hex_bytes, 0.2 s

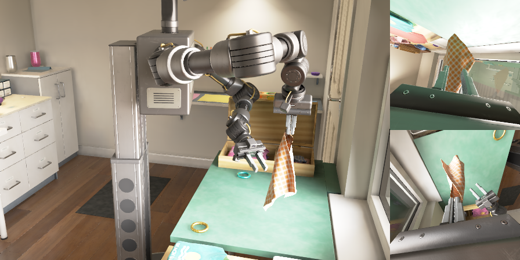R 307 380 1183, 8 96 29, -97 0 25, 2. L 243 572 1324, 33 41 -85, 93 0 36, 30. Base. Camera 742, 0 31 95, 100 -1 0

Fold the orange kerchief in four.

800800800800800800F86800800800800800800BB4800800800
